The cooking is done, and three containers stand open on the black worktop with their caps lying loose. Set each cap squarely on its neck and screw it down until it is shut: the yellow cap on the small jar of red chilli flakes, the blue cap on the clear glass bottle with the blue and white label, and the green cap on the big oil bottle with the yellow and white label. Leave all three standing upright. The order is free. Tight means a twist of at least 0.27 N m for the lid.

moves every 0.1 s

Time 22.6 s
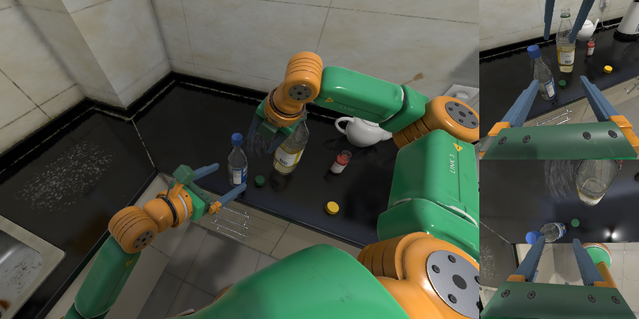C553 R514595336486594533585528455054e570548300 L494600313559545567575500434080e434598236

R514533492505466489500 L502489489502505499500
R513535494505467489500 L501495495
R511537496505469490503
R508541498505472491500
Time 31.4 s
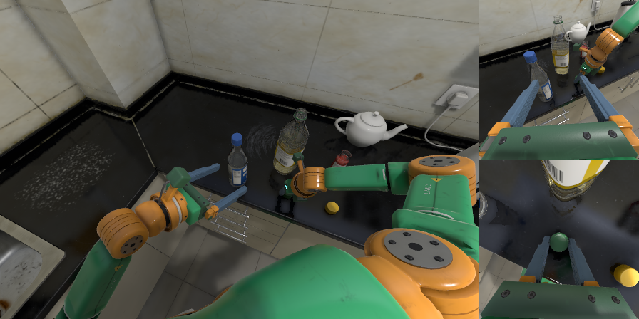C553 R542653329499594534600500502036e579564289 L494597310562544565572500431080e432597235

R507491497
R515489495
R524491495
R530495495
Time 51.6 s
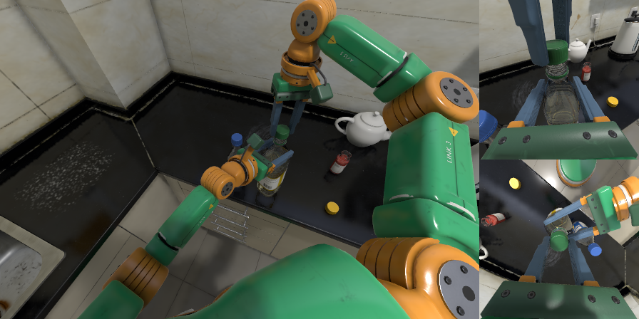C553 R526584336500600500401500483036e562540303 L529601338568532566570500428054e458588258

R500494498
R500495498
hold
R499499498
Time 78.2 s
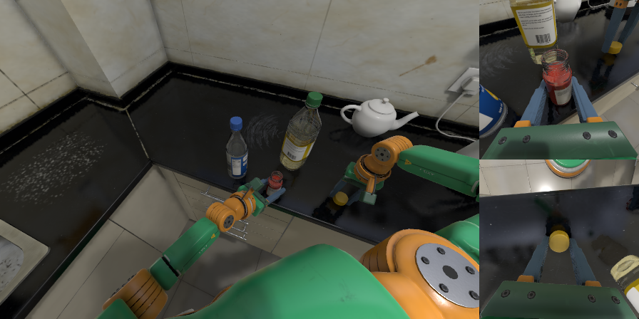C553 R578634315501600501413500550038e591552271 L529632325568544559565500424042e457595251

R485473501503492499500
R477470502504488498500e501501494
R468468504506483497500e500503500
R461467505506479497500
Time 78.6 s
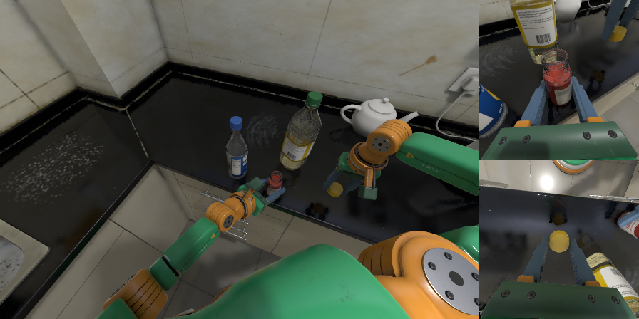C553 R567621317504600509405501532038e591552268 L529632325568544559565500424042e457595251

R455468505504476497500
R452470506502474498500
R450475506499473499500 L500500499
R449480506497473500500
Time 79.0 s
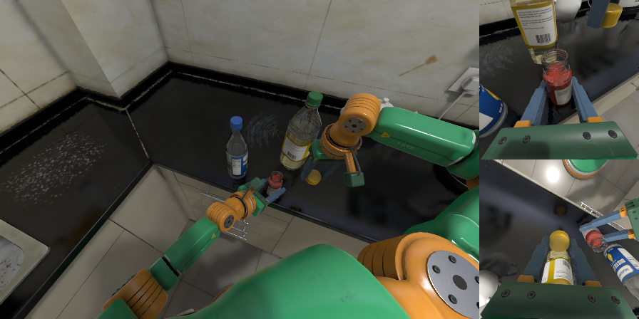C553 R547609321503599511400504495038e587550280 L530632325568544559565500424042e457595251

R450486506495474500500
R453492505494475501500
R462498504494480501500e473493527
R472502503495485501500
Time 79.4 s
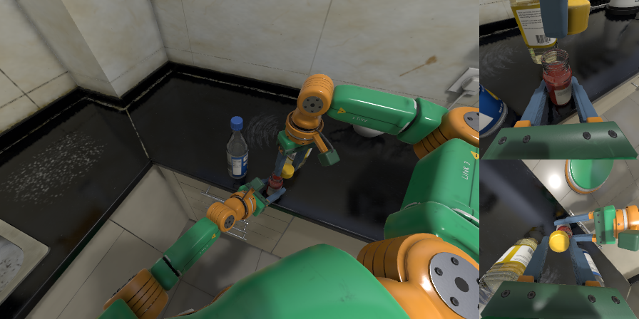C553 R529607323501600503407502464038e575548296 L530632325568544559565500424042e458595251

R483503502497491501500
R492503500499496501500
hold
hold
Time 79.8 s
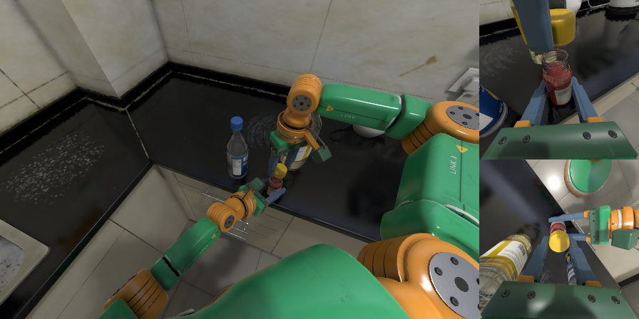C553 R526608323500600501409500458038e571548298 L530632325568544559565500424042e458595251

hold
hold
hold
R500501500
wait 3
R499501499
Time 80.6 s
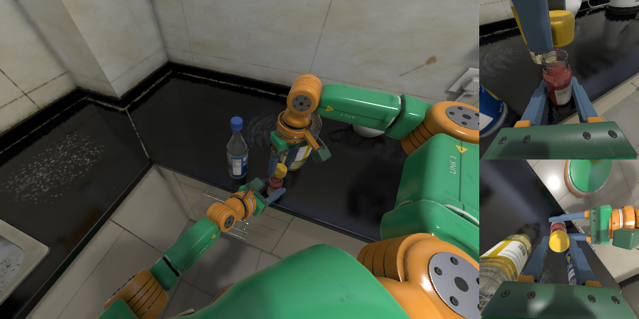C553 R526608324500600501409500458038e571548298 L530632325568544559565500424042e458595251

R500503500
R500506500
R500507500
R500506500
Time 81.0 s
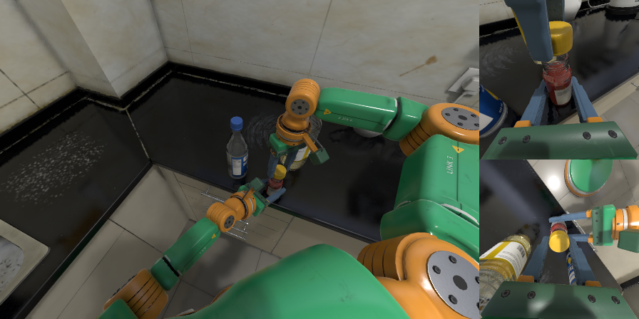C553 R526611324500600501409500458038e571548298 L530632325568544559565500424042e458595251

R499504500
R499502500
hold
R500500499
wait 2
R500501499
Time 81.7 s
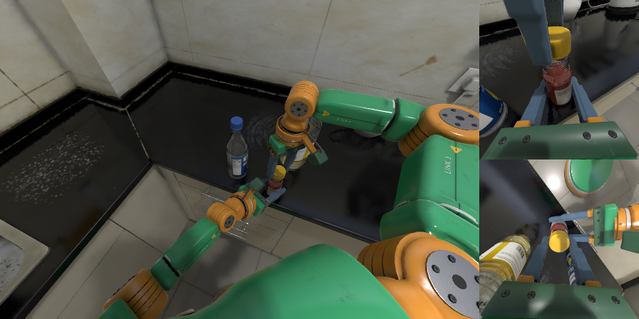C553 R526612325500600501409500458038e571549299 L530632325568544559565500424042e458595251

R500503499
R500504499
R499504499
R499504499
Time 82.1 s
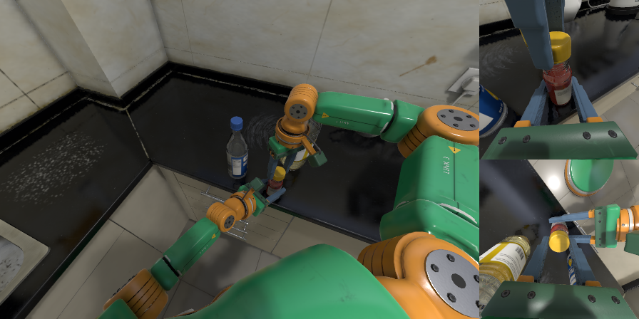C553 R526613324500600501409500458038e571549299 L530632325568544559565500424042e458595251

R500505499
R500500499
hold
hold
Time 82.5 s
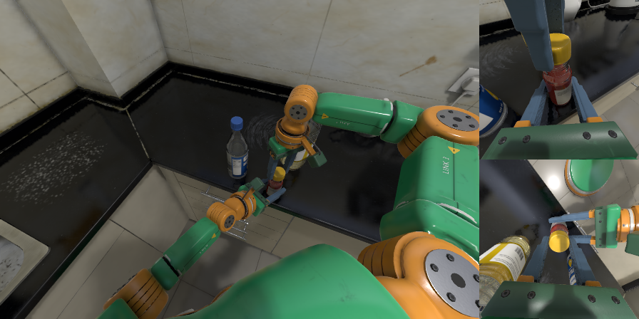C553 R526614325500600501409500458038e571550299 L530632325568544559565500424042e458595251

hold
hold
hold
hold
R499500499
hold
R499501499
hold
R499501499
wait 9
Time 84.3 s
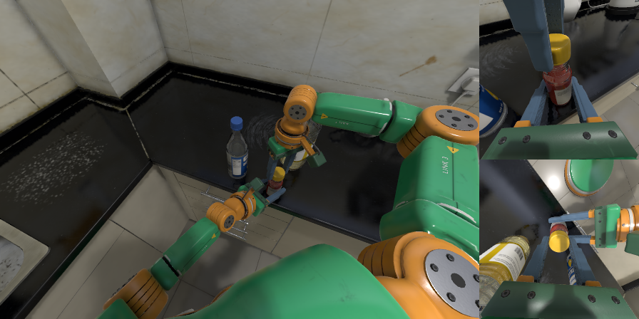C553 R526614325500600501409500458038e571550299 L530632325568544559565500424042e458595251

hold
hold
hold
R500501498
hold
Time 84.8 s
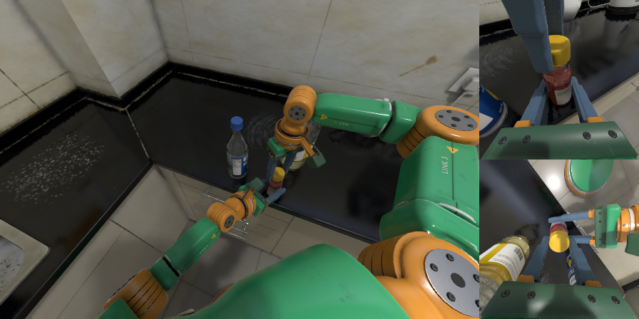C553 R526614324500600501409500458038e571550299 L530632325568544559565500424042e458595251

R500501498
R499501498
hold
R500501499
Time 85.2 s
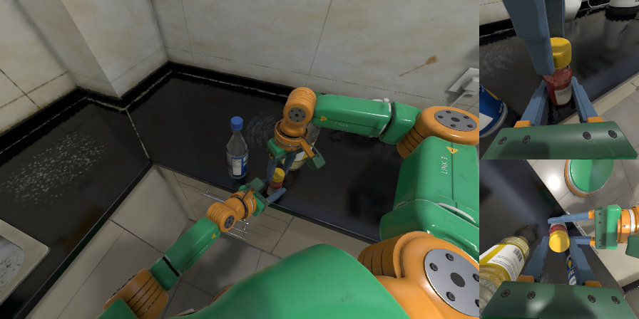C553 R526615324500600501409500458038e571550299 L530632325568544559565500424042e458595251

R500502499
hold
R499501499
hold
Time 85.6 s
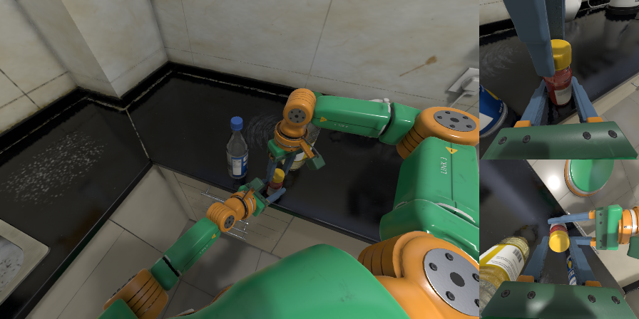C553 R526615324500600501409500458038e571550299 L530632325568544559565500424042e458595251

R500501499
hold
hold
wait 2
R499502499
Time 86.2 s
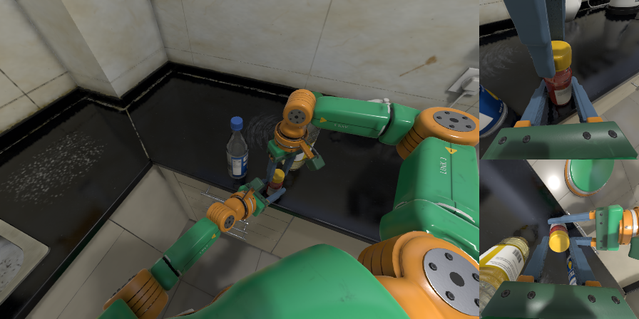C553 R526616324500600501409500458038e571550299 L530632325568544559565500424042e458595251

R499504499
R500505500
R500500499
hold
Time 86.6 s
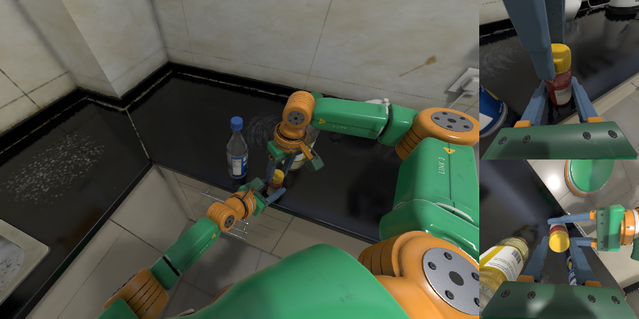C553 R526617324500600501409500458038e571551299 L530632325568544559565500424042e458595251

hold
hold
hold
hold
hold
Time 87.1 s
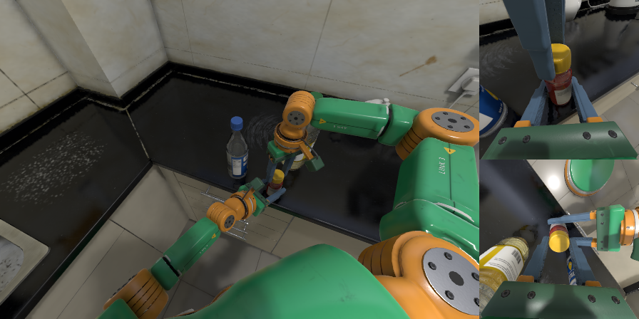C553 R526617324500600501409500458038e571551299 L530632325568544559565500424042e458595251

R500500499500505500500
R500501499499511500500
R500502499499522500500
R500502499499533500500
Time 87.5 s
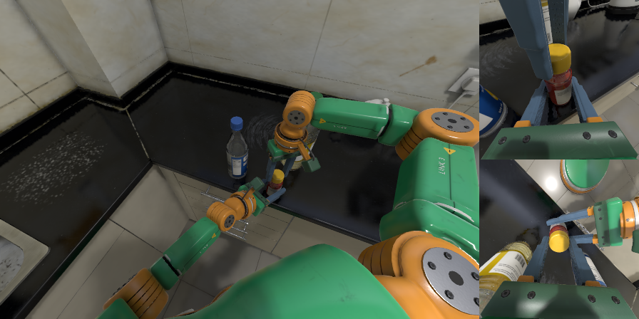C553 R526617324500600500403500475038e571551299 L530632325568544558565500424042e458595251

R500502499499544500500
R500502499498552500500
R500501498498555500500
R500502498498556500500
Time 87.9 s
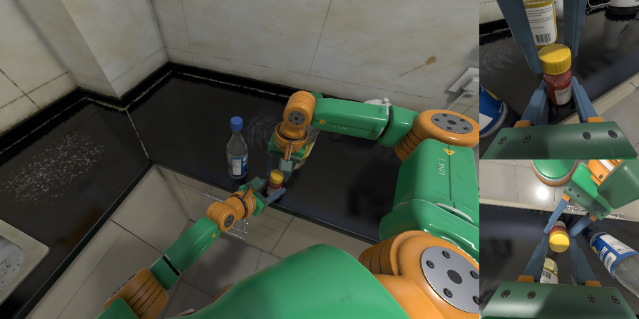C553 R527617324500600501410500544038e571551299 L530632325568544558565500424042e458595251

R500502498498557500500
R500502498498557500500
R499501498498557500500
R499502498498557500500
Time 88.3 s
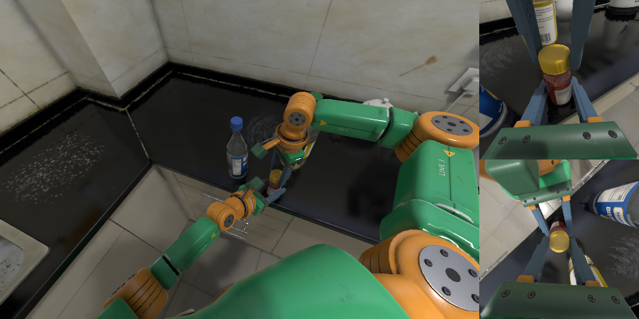C553 R527617324500600501472499596038e571552298 L530632325568544558565499424042e457595251

R499502498498557501500
R499501498498557501500
R498501498497556501500
R498502498497556501500
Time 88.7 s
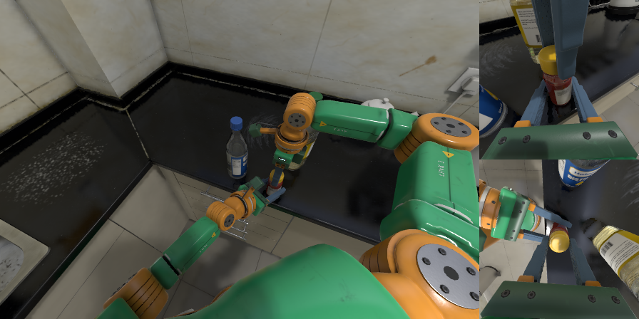C553 R527617324501600501552499586038e571553298 L530632325568545558565499424042e457595251

R498502498498557501500
R497502498498557501500
R497501498498557501500
R497501499498556502500
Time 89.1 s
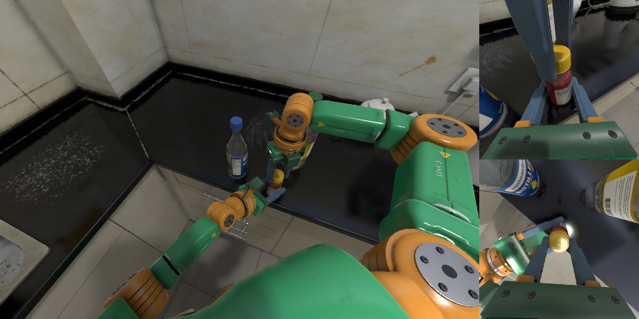C553 R527617323502600501598498519038e571553299 L530632325568545558565500424042e457595251

R497502499499557502500
R497502499499556502500
R497502500499552502500
R498501500499546502500
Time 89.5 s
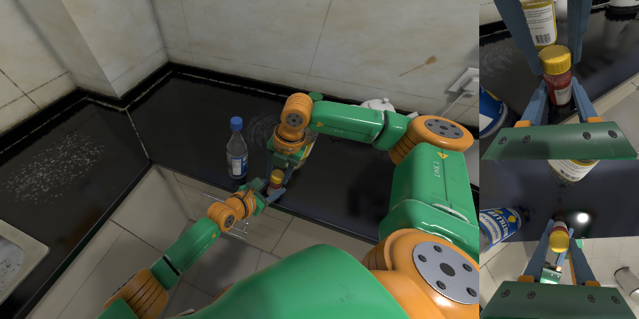C553 R526617323502600500582499443038e570554299 L530632325568544559565501424042e458595251

R498501500500537502500
R498502500500529501500
R498502500500522501500
R499502500501518501500
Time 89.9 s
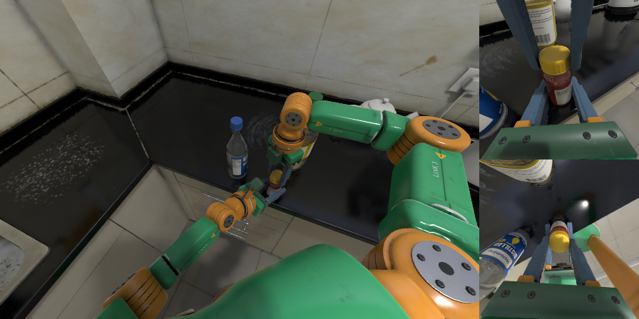C553 R526617323502600499553499415038e570555299 L530632325569544558565500424042e457594251

R499501500501513501500
R499501500501508501500
R499502500501506501500
R499502500501505501500
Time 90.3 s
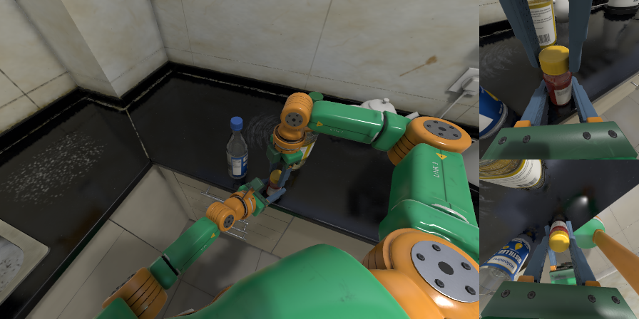C553 R526617323501600499540499408038e570555299 L530632325569544558564501424042e457594251

R499501500501505501500
R500500499500500500500 L500499499500500500500
hold
hold
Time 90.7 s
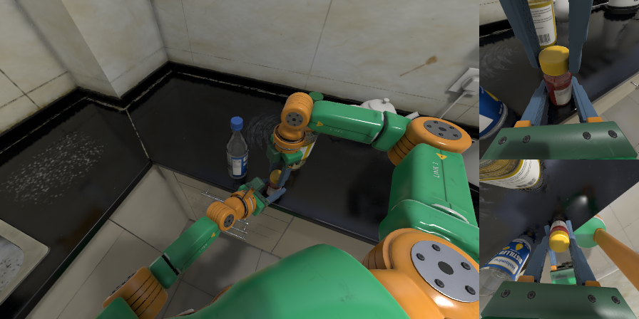C553 R526617323501600499538499407038e570555299 L530632325569544558564500424042e457594251

hold
hold
L500499498500500500530
hold
hold
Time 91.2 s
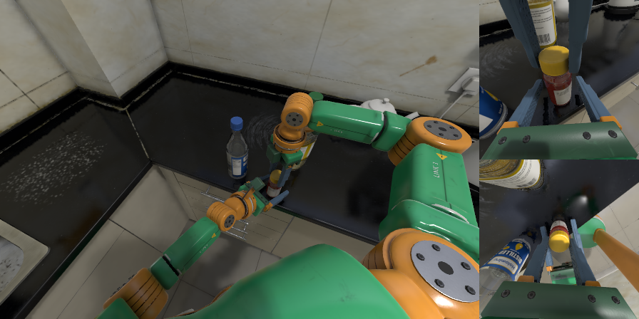C553 R526617323501600499538499408038e570555299 L530632325568544558565500424072e458595251

hold
R500500498500500500521
hold
hold
hold
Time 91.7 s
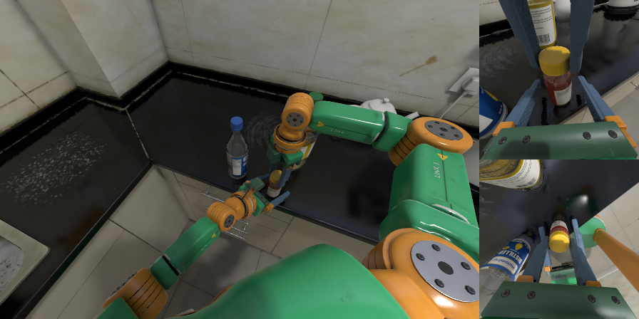C553 R526617323501600499538499408050e571555298 L530632325568544558565500424072e457594251

hold
R499499499
L498499497
L495497494
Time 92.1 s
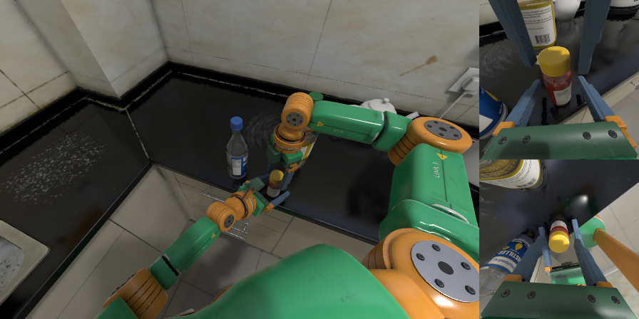C553 R526617323501600499539499408059e570555299 L530632324568544558565500424072e457595251

R499500499501498500500 L490493491
R500500499502493500500 L483487485
R500500498503486499500 L476483480
R500500498505475499500 L469480478
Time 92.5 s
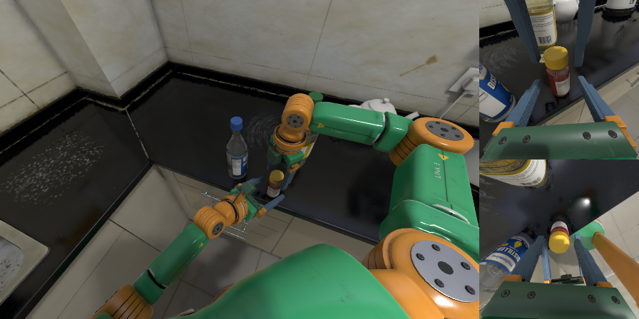C553 R526618323501600501548501412059e571555298 L523627319568544558565500424072e450598244

R500500499508465498500 L466479477
R500500500511460496500 L465480477500501501500
R501500500513460494500 L466482479
R501500499514461492500 L474486484
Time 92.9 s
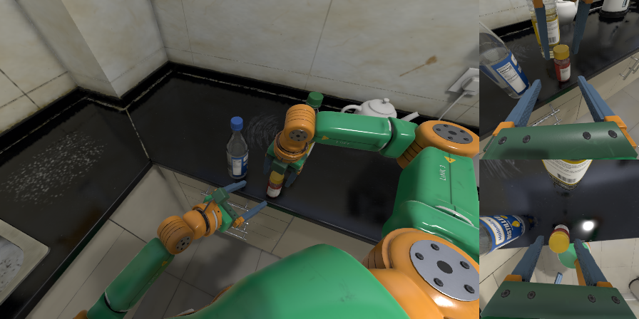C553 R526617324502599514584506445059e574555296 L510620311568545558564501424072e436599236

R501500499514464491500 L484491490499500500500
R500499500511473493500 L492495495
R500500500508483495500 L498498498500500500500
R500500500504492497500 L500500499
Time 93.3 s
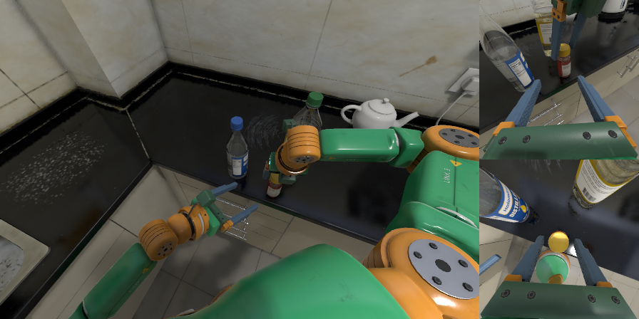C553 R526617324502594533600501492059e576555295 L504616308568546558565500424072e432598234

hold
hold
R499500499500500500460
R499500499500500500460
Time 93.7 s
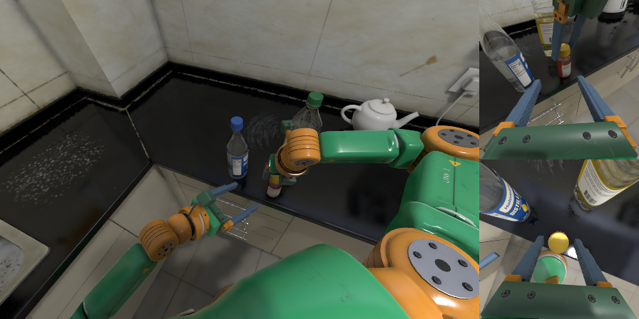C553 R527617324502594534600500494051e575555295 L504616308568545558565500424072e432598234

R498500498500500500460
R499499498500500500490
R499499499500500500490
R499497499500500500490
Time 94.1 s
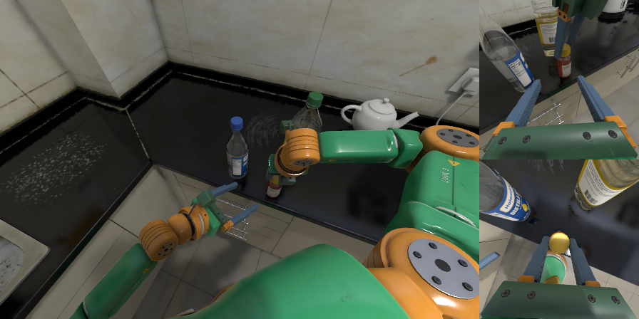C553 R526617324502594534600500494038e575555295 L504616308568545558565500424072e432598234

R500493499
R505489499501501500500
R511488499501502500500
R521488500500504500500
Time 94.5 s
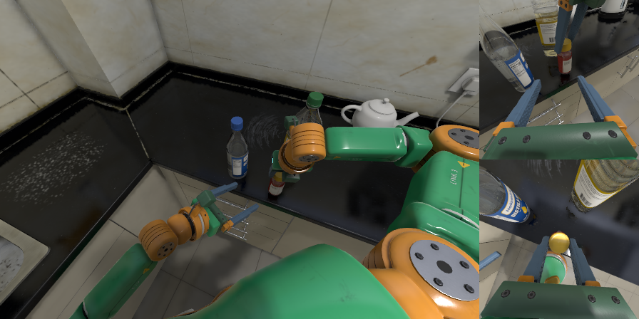C553 R528614324502594534600500493038e577554293 L504616308568545558565500424072e432598233

R530489501500506500500
R540493504500507500500
R547497506501508500500
R550498510501509499500
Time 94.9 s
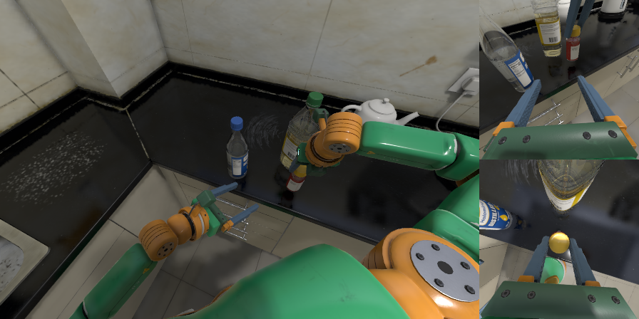C553 R545611326504594533599501484038e587551281 L504616308568545558564500424072e432598234

R550499514501509499500
R548499519501509499500
R547499523501509499500
R546499527501509499500
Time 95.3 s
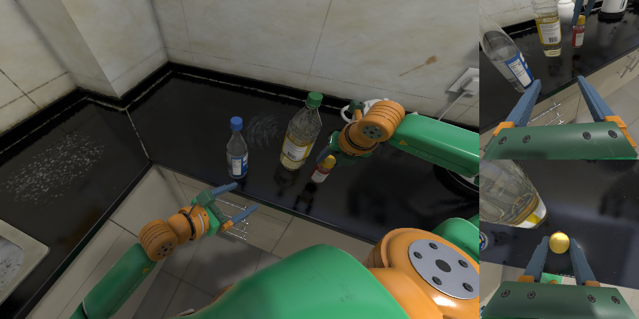C553 R566611334509594532596501471038e590549273 L504616308568545558565500424072e432598234

R545499529501509499500
R542500531501509499500
R539501531502509498500
R534504529502508498500
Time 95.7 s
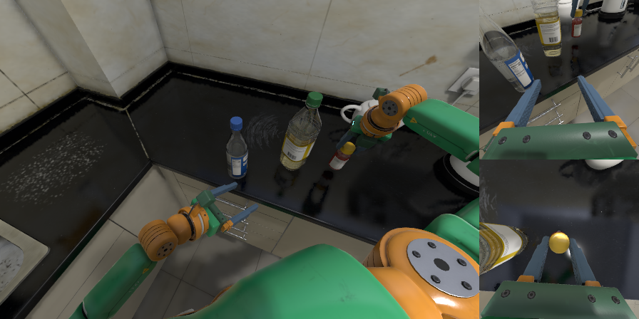C553 R584612347513594530591501459038e588550278 L503616308568545558565501424072e431598233

R528506525501506499500
R519509517501504499500
R512511510501503499500
R505510504
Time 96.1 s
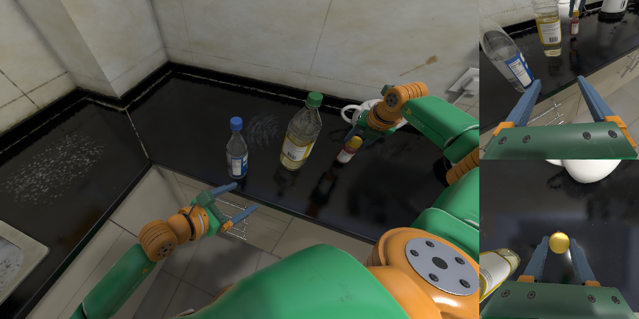C553 R593615354515594530588500453038e584552285 L503616308568545558565500424072e431598233

R500508501
R499505499
hold
R499502499
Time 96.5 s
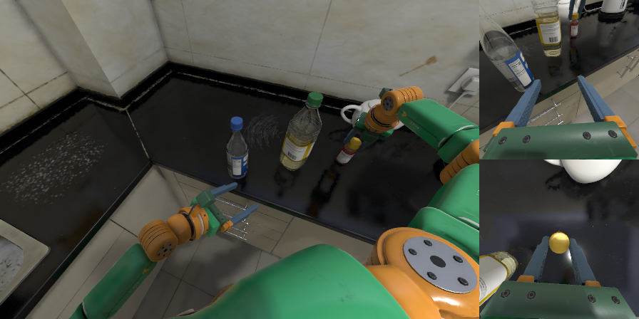C553 R594618355516594530588500453038e583553286 L504616308568545558565500424072e432598234

R499502499500500500500
hold
hold
R499502499500500500526
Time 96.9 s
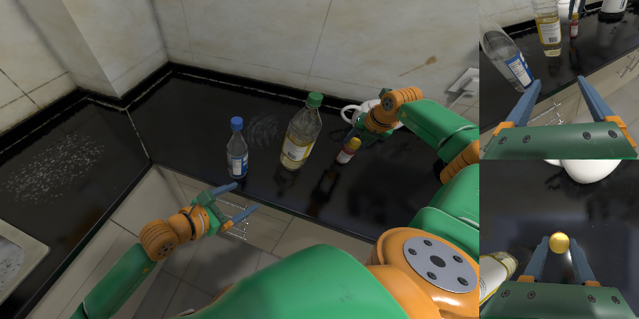C553 R594618356516594530588500453038e583553286 L504616308568545558565500424072e432598234

R499501500
hold
R499498499
R498495497
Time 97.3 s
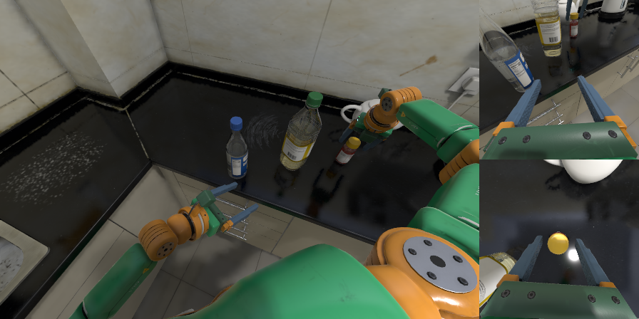C553 R594618355516594530588500453064e583553286 L504616308568546558565500424072e431598233

R497492495500500500500
R496487493
R494482489500500500507
R490478484
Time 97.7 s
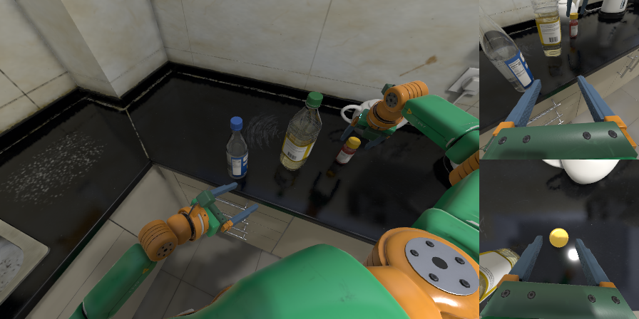C553 R592613353516594530588500452071e585552283 L504616308568545558565500424072e431598233

R488475479499500500506
R488476478
R490481479499500500503
R493487484
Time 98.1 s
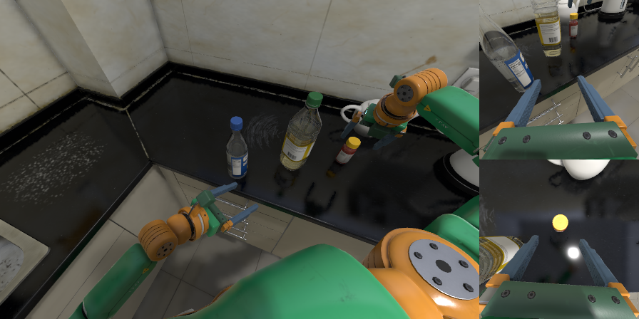C553 R588603345517594530588500452080e589549277 L504616308568545558565500424072e432598234

R495492490
R498496494
R499499497
hold
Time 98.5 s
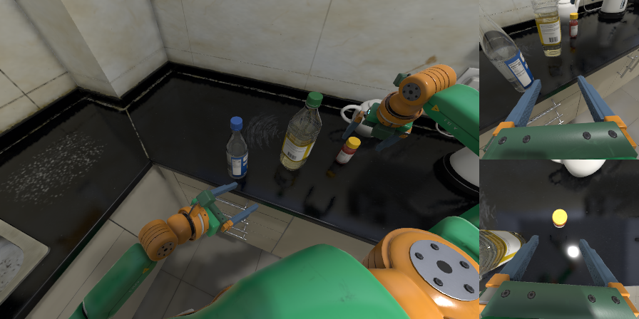C553 R587601343517594530588500452080e589549275 L504616308568545558565500424072e432598234

hold
hold
hold
hold
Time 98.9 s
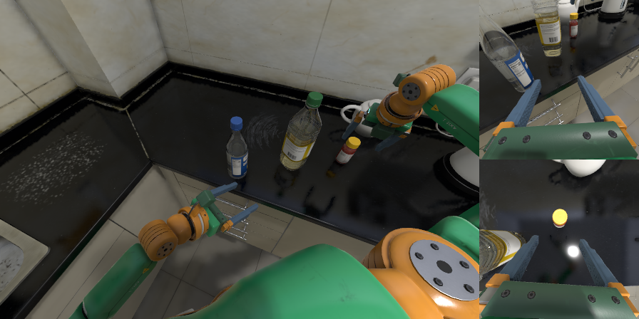C553 R587601343517594530588500452080e589549275 L504616308568545558565500424072e432598234

hold
hold
hold
hold
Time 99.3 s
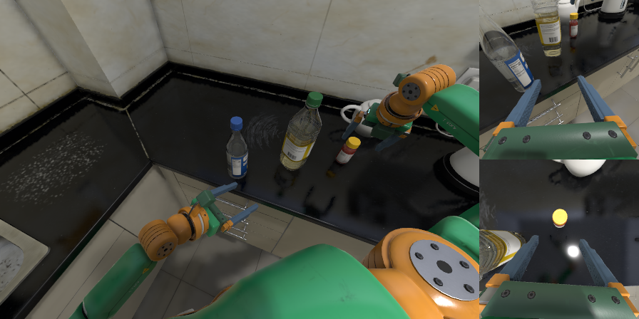C553 R587601343517594530588500452080e589549275 L504616308568545558565500424072e431598234

done
